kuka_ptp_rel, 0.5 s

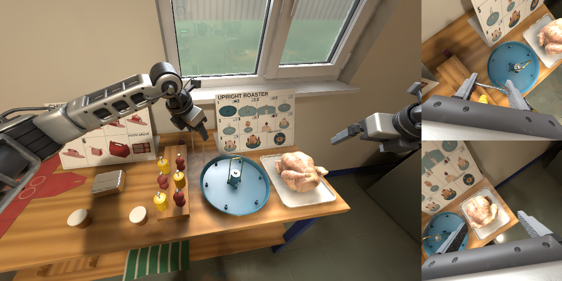R joints 45 73 -32 117 -115 87 42, 465 -371 283, 49 -7 -87, -14 -99 0, 110. L joints 75 36 -68 101 -109 84 25, 508 95 251, 31 -23 -92, -60 -80 0, 61. Torso joints 475. Base. Head 6 41. Camera 124 9 556, 75 8 -66, 11 -99 0

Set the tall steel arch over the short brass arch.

L: PTP_REL {A1 -1.49, A2 -10.22, A3 -2.82, A4 -6.63, A5 2.13, A6 -4.54, A7 -16.84}
L: GRIP(51.2)
